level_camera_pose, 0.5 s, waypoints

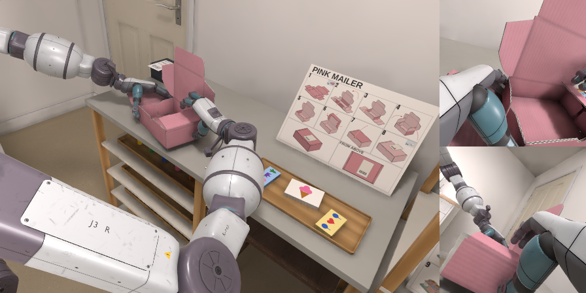R -53 545 866, -45 65 61, -38 -76 53, 86, tips 21 1 153, 30 107 154, 6 108 154. L -193 607 1011, 54 57 -62, -76 0 -65, 119, tips 21 24 145, 30 -145 144, 5 -137 150. Base. Camera 641, 5 60 80, 100 -9 0
R487636466455565561462424553086t500500500i500500500m500500500 L452652503554557438424500435119t500500500i500500500m500500500 B500500500

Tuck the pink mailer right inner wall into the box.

R487640465455564562463423552071t500508501i500491500m500491499 L452652502554557438424500435119t499499501i500503501m500503501
